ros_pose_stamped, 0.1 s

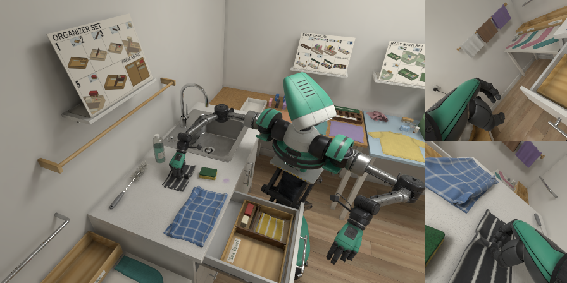R 543 -450 156, -1 1 -100, 94 33 0, 4, tips 16 41 122, 23 60 123, 6 59 123, -10 43 56, -22 42 51. L 529 387 283, 17 0 -98, -98 1 -17, 29, tips 15 -25 124, 24 -69 125, 6 -70 125, -10 -40 66, -21 -39 60. Base. Camera 1203 375 1164, -60 -53 -59, -67 75 1
right_pose: {position: {x: 0.5433, y: -0.4505, z: 0.1560}, orientation: {x: -0.580, y: -0.815, z: -0.002, w: 0.005}}
right_gripper: {position: 0.0036}
right_thumb: {thumb_x: 0.0161, thumb_y: 0.0406, thumb_z: 0.1218}
right_index: {index_x: 0.0230, index_y: 0.0597, index_z: 0.1234}
right_middle: {middle_x: 0.0059, middle_y: 0.0586, middle_z: 0.1233}
right_ring: {ring_x: -0.0100, ring_y: 0.0426, ring_z: 0.0558}
right_little: {little_x: -0.0217, little_y: 0.0417, little_z: 0.0510}
left_pose: {position: {x: 0.5291, y: 0.3865, z: 0.2826}, orientation: {x: -0.701, y: 0.707, z: -0.062, w: 0.061}}
left_gripper: {position: 0.0293}
left_thumb: {thumb_x: 0.0146, thumb_y: -0.0249, thumb_z: 0.1244}
left_index: {index_x: 0.0236, index_y: -0.0690, index_z: 0.1253}
left_middle: {middle_x: 0.0060, middle_y: -0.0695, middle_z: 0.1254}
left_ring: {ring_x: -0.0096, ring_y: -0.0397, ring_z: 0.0661}
left_little: {little_x: -0.0209, little_y: -0.0387, little_z: 0.0595}
base: {forward: 0.0000, left: 0.0000, turn_left: 0.000}

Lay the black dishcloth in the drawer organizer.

right_pose: {position: {x: 0.5435, y: -0.4505, z: 0.1654}, orientation: {x: -0.580, y: -0.815, z: -0.001, w: 0.006}}
right_gripper: {position: 0.0000}
right_thumb: {thumb_x: 0.0169, thumb_y: 0.0488, thumb_z: 0.1188}
right_index: {index_x: 0.0226, index_y: 0.0562, index_z: 0.1225}
right_middle: {middle_x: 0.0058, middle_y: 0.0543, middle_z: 0.1216}
right_ring: {ring_x: -0.0106, ring_y: 0.0421, ring_z: 0.0560}
right_little: {little_x: -0.0210, little_y: 0.0409, little_z: 0.0517}
left_pose: {position: {x: 0.5293, y: 0.3865, z: 0.2827}, orientation: {x: -0.701, y: 0.707, z: -0.062, w: 0.061}}
left_gripper: {position: 0.0294}
left_thumb: {thumb_x: 0.0148, thumb_y: -0.0254, thumb_z: 0.1244}
left_index: {index_x: 0.0235, index_y: -0.0683, index_z: 0.1253}
left_middle: {middle_x: 0.0060, middle_y: -0.0696, middle_z: 0.1253}
left_ring: {ring_x: -0.0097, ring_y: -0.0398, ring_z: 0.0656}
left_little: {little_x: -0.0207, little_y: -0.0387, little_z: 0.0596}
